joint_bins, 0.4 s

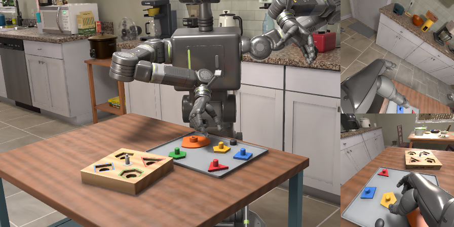R joints 96 13 -107 122 -146 94 -16, 438 50 71, 36 49 -79, 81 -59 -1, 37, tips 15 11 124, 15 82 125, 6 44 74, -10 40 66, -22 39 60. L joints 19 116 21 138 84 -80 167, 394 333 340, 79 -30 -53, -11 -93 36, 96, tips 15 12 123, 21 -106 124, 4 -106 125, -13 -107 122, -28 -104 102. Torso joints 239. Base. Camera 1944 170 595, -94 -17 -29, -16 99 -6

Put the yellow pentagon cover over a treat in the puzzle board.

124 123 124 119 122 124 128 77 128 132 128 128 124 128 128 128 128 128 128 128 128 128 128 128 128 128 128 128 128 128 255 128 128 128 128 128 128 128 128 128 128 128 128 128 128 128 128 128 128 128
